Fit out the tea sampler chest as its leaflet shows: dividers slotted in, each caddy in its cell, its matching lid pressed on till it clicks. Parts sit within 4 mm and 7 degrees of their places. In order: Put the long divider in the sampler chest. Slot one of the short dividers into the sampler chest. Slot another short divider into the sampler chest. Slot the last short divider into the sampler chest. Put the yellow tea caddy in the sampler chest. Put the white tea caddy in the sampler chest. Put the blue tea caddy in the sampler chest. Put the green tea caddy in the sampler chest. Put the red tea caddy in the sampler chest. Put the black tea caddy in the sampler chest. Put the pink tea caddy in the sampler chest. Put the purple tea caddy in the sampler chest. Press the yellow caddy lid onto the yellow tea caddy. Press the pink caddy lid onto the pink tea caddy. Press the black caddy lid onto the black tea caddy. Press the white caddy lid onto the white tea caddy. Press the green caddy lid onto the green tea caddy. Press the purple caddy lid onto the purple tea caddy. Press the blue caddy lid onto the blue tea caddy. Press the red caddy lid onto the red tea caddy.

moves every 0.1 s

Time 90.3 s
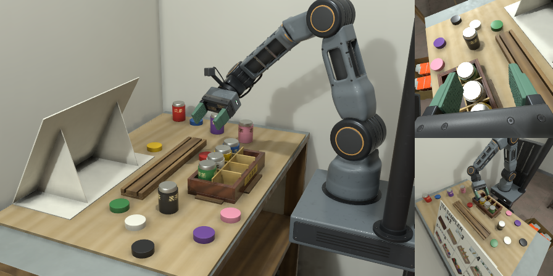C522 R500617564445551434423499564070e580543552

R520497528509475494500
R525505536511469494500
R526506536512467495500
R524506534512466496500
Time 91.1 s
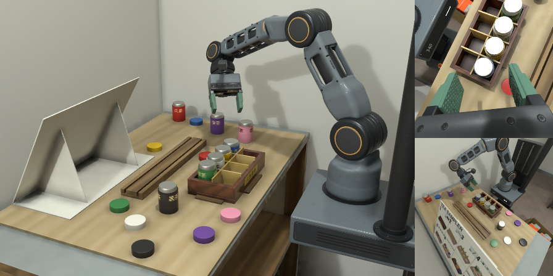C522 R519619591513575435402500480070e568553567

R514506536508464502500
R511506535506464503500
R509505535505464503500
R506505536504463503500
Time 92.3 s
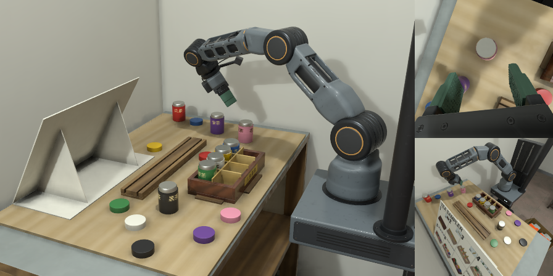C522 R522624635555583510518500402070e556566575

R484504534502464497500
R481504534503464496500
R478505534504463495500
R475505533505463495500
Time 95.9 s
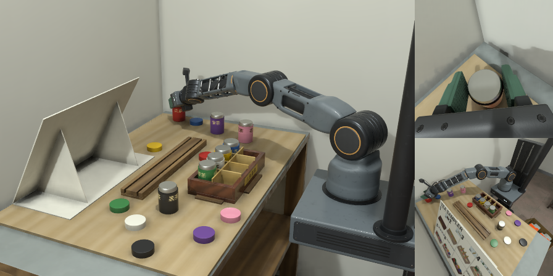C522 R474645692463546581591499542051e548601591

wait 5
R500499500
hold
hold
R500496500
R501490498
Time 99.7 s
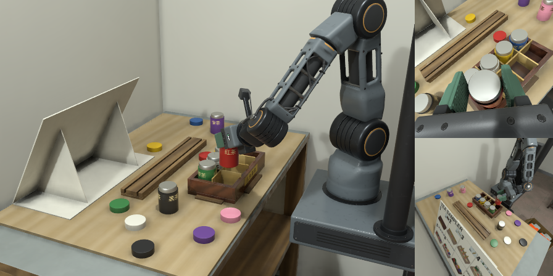C522 R514622538459545579589500546051e589540528

R499520499
R500508500
hold
hold
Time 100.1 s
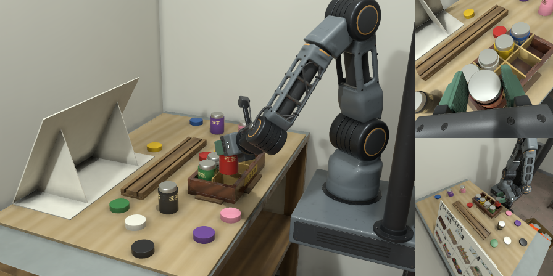C522 R514626538459546579589500546051e585541526

R497505500
R496509501
R497512501
R499512501
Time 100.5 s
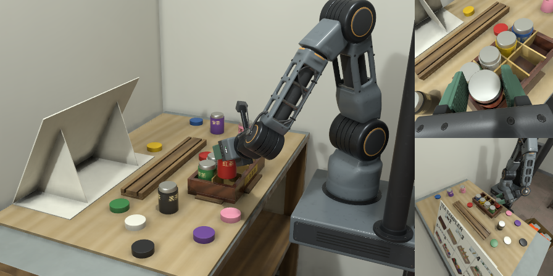C522 R513629538459546579589500546051e582541525

R500516500
R500520500
R500521500
R500519500
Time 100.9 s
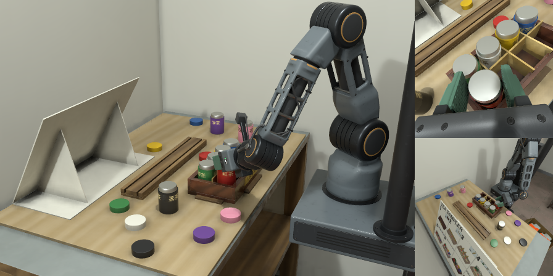C522 R513638538459546579589500546051e576544521

R500514500
R500510500
R500505500
hold
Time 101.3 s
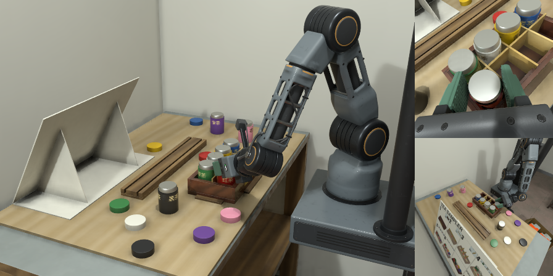C522 R513641538459545579589500546051e572546519

hold
R500500500500500500500
hold
hold
hold
R500500500500500500514
R500500500500500500507
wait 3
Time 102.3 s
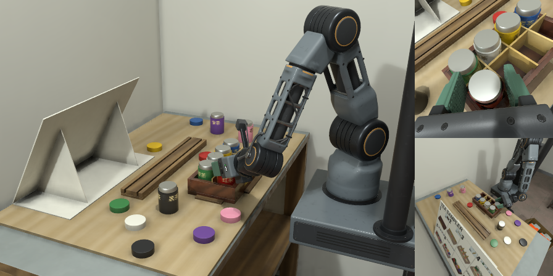C522 R513641538459545579589500546058e572546519

hold
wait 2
R500487500499500500500
R497476499498501499513
R487477494490507495500
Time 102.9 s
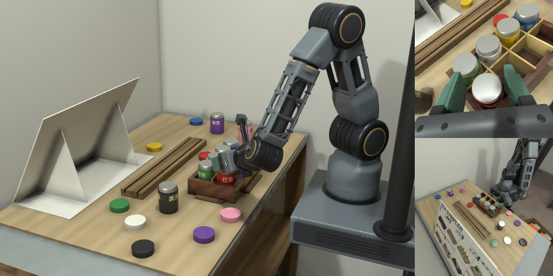C522 R512636538459547579589500546058e576544522

R474487488481513492500
R467495484475516491500
R466499482473517491500
R465502481473518493500
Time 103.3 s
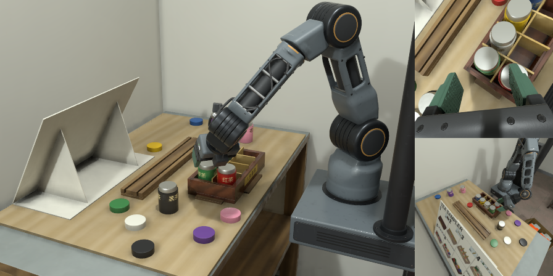C522 R501633532483573566597500525071e572545524

R464503480473518495500
R462505480472517497500
R460507479473517499500
R463509482478514500500
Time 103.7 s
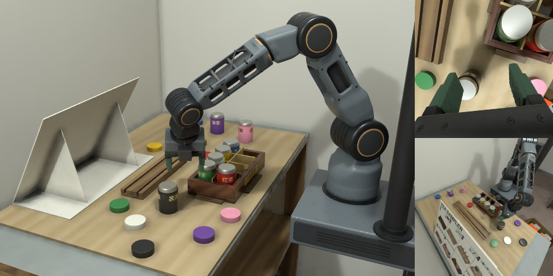C522 R484635524500594534600500500071e559551525

R470510485485509500500
R482507491492505501500
hold
hold
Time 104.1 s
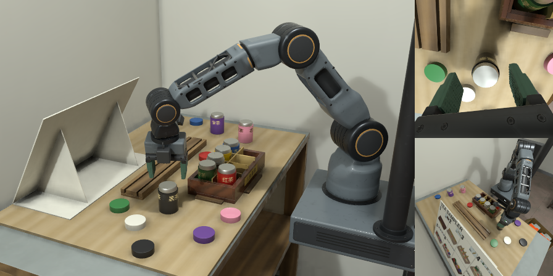C522 R476637520502598521600500491071e552556525

hold
hold
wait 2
R501500500
hold
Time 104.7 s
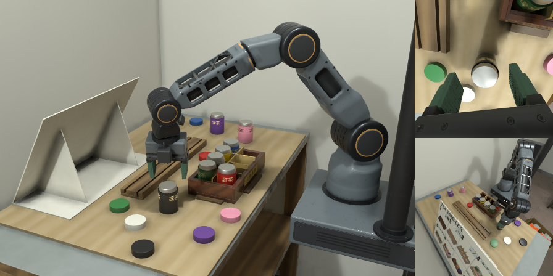C522 R476637520501598521600501491071e552556525

hold
hold
R499509500
R498518501
R499523501501500499500
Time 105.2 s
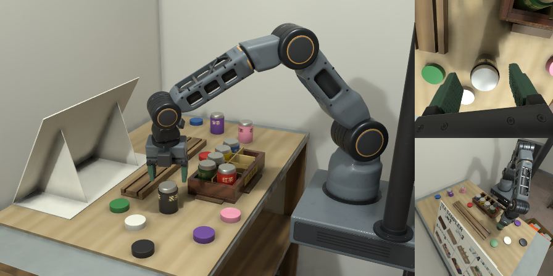C522 R476641520502598521600500491071e551557525

R500521500501500500493
R500516499
R500510500
hold
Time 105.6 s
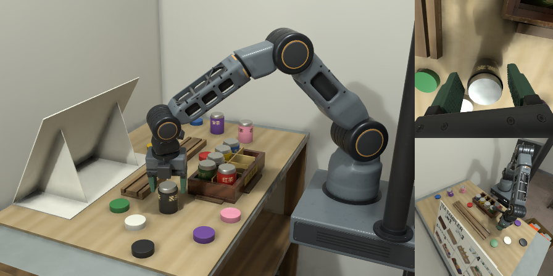C522 R476648520502598522600500491063e549559524

hold
R500500500
R500500500500500500477
hold
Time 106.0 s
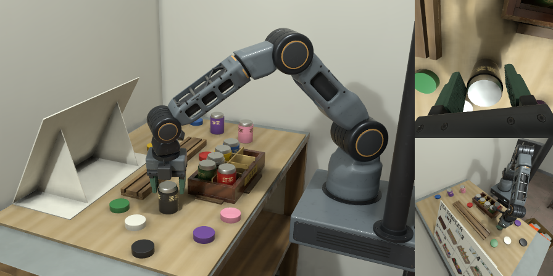C522 R476648520502598522600500491055e549559524

hold
hold
hold
hold
R500496500
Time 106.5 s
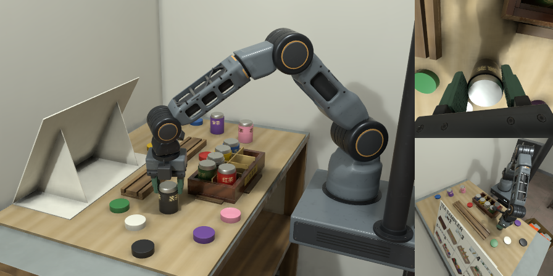C522 R476648520502598522600500491051e549559524

R501490501
R504474503499502500500
R510461507500506500500
R520454514500513500500
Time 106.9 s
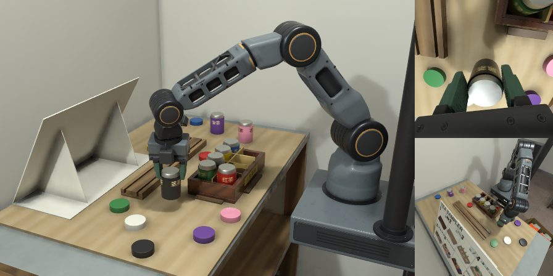C522 R479636522502598521599501485051e553555525

R530457520500520499500
R538463526500526499500
R543471529500531499500
R546480530500533499500
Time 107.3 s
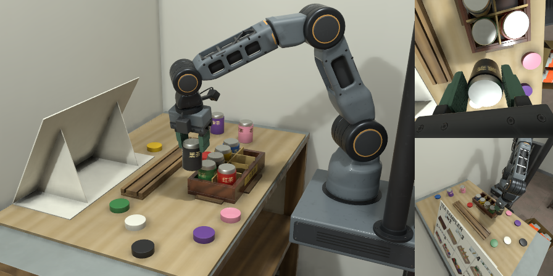C522 R495622533510598518586501448051e568546531

R546487531500534499500
R547493532500535499500
R547499531500534499500
R545510529501531499500
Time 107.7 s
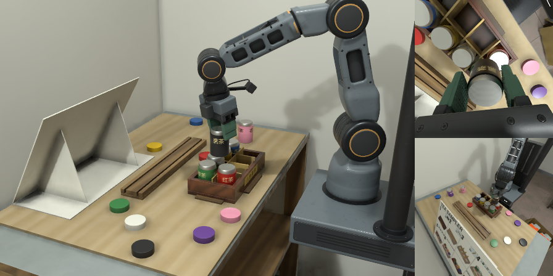C522 R515620546518598511552500415051e583541535

R539519526501527499500
R524523516500517499500
R509522506
R501514501
